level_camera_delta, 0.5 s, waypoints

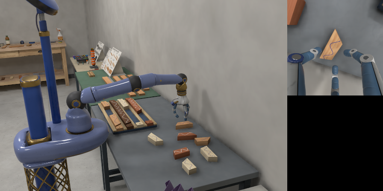R 231 732 1735, 5 100 1, -23 0 97, 61, tips 0 -48 147, 29 17 147, -29 17 147. Base. Camera 807, -1 32 95, 100 3 0

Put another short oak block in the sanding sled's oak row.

R501546502500499500501t500500500i500500500m500500500
